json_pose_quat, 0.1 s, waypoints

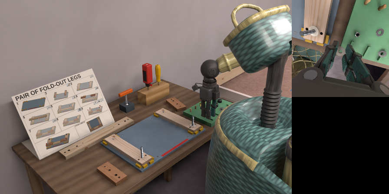R 577 -264 75, 1 0 -100, 21 -98 1, 22. Camera -418 644 862, 77 -44 -46, -52 -85 -5
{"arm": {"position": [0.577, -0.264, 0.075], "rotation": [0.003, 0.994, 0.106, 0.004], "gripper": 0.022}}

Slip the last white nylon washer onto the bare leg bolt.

{"arm": {"position": [0.546, -0.196, 0.091], "rotation": [-0.005, 0.994, 0.107, 0.001], "gripper": 0.012}}
